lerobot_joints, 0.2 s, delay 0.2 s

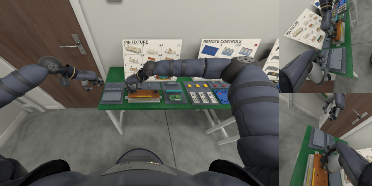R joints 91 23 -103 97 84 -41 9, 510 50 878, 0 0 -100, 38 93 -1, 18, tips 14 29 124, 24 61 125, 6 62 126, -10 42 56, -22 42 51. L joints 63 71 -62 111 94 -60 -19, 493 262 925, 0 -1 -100, -58 81 -1, 11, tips 18 -28 106, 17 -66 108, 7 -43 74, -10 -40 66, -21 -39 59. Torso joints 643. Base. Head 0 52. Camera 126 1 1347, 62 0 -79, 0 -100 0
{"right_j1.pos": 90.7, "right_j2.pos": 23.2, "right_j3.pos": -103.1, "right_j4.pos": 97.0, "right_j5.pos": 83.7, "right_j6.pos": -40.7, "right_j7.pos": 9.0, "right_grip.pos": 19, "right_thumb_x.pos": 14.3, "right_thumb_y.pos": 28.9, "right_thumb_z.pos": 124.0, "right_index_x.pos": 24.2, "right_index_y.pos": 61.5, "right_index_z.pos": 125.1, "right_middle_x.pos": 6.2, "right_middle_y.pos": 62.0, "right_middle_z.pos": 125.5, "right_ring_x.pos": -10.3, "right_ring_y.pos": 41.9, "right_ring_z.pos": 56.4, "right_little_x.pos": -21.7, "right_little_y.pos": 41.6, "right_little_z.pos": 51.1, "left_j1.pos": 63.1, "left_j2.pos": 70.5, "left_j3.pos": -62.2, "left_j4.pos": 110.8, "left_j5.pos": 94.3, "left_j6.pos": -59.5, "left_j7.pos": -19.3, "left_grip.pos": 12, "left_thumb_x.pos": 17.5, "left_thumb_y.pos": -28.1, "left_thumb_z.pos": 106.1, "left_index_x.pos": 17.4, "left_index_y.pos": -65.9, "left_index_z.pos": 108.3, "left_middle_x.pos": 6.5, "left_middle_y.pos": -43.2, "left_middle_z.pos": 74.1, "left_ring_x.pos": -9.6, "left_ring_y.pos": -40.1, "left_ring_z.pos": 65.9, "left_little_x.pos": -21.2, "left_little_y.pos": -38.9, "left_little_z.pos": 59.3, "t1.pos": 642.8, "forward.pos": 0.0, "left.pos": 0.0, "turn_left.pos": 0.0, "pan.pos": 0.0, "tilt.pos": 52.0}

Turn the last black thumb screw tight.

{"right_j1.pos": 83.4, "right_j2.pos": 20.1, "right_j3.pos": -95.2, "right_j4.pos": 106.2, "right_j5.pos": 47.8, "right_j6.pos": -67.6, "right_j7.pos": 67.6, "right_grip.pos": 3, "right_thumb_x.pos": 16.6, "right_thumb_y.pos": 40.8, "right_thumb_z.pos": 120.9, "right_index_x.pos": 23.0, "right_index_y.pos": 55.2, "right_index_z.pos": 123.1, "right_middle_x.pos": 5.8, "right_middle_y.pos": 53.4, "right_middle_z.pos": 122.5, "right_ring_x.pos": -10.6, "right_ring_y.pos": 41.9, "right_ring_z.pos": 56.5, "right_little_x.pos": -21.3, "right_little_y.pos": 41.6, "right_little_z.pos": 51.0, "left_j1.pos": 62.8, "left_j2.pos": 70.6, "left_j3.pos": -61.8, "left_j4.pos": 111.0, "left_j5.pos": 94.2, "left_j6.pos": -59.6, "left_j7.pos": -19.2, "left_grip.pos": 12, "left_thumb_x.pos": 17.4, "left_thumb_y.pos": -28.0, "left_thumb_z.pos": 106.1, "left_index_x.pos": 17.3, "left_index_y.pos": -65.9, "left_index_z.pos": 108.2, "left_middle_x.pos": 6.5, "left_middle_y.pos": -43.3, "left_middle_z.pos": 74.3, "left_ring_x.pos": -9.7, "left_ring_y.pos": -40.0, "left_ring_z.pos": 65.8, "left_little_x.pos": -21.1, "left_little_y.pos": -38.8, "left_little_z.pos": 59.0, "t1.pos": 642.8, "forward.pos": 0.0, "left.pos": 0.0, "turn_left.pos": 0.0, "pan.pos": -0.1, "tilt.pos": 52.0}
